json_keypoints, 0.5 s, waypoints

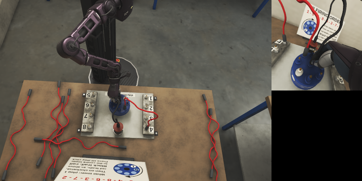R 349 -455 973, 34 -3 -94, 25 -96 12, 9, tips 12 29 105, 18 53 108, 3 48 107, -8 33 56, -18 33 50. Base. Camera 597 -858 2069, -16 42 -90, 86 51 8
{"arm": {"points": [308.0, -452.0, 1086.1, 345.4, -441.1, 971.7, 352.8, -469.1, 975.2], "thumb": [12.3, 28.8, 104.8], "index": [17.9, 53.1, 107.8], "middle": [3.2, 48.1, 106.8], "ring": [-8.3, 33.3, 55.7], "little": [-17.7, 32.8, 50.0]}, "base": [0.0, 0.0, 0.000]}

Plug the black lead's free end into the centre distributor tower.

{"arm": {"points": [310.3, -448.2, 1066.4, 347.8, -443.2, 952.1, 352.9, -462.4, 954.6], "thumb": [10.5, 38.9, 103.7], "index": [17.3, 43.0, 105.1], "middle": [4.0, 37.8, 101.7], "ring": [-8.4, 33.4, 54.9], "little": [-17.4, 32.8, 49.9]}, "base": [-0.1, 0.1, 0.000]}
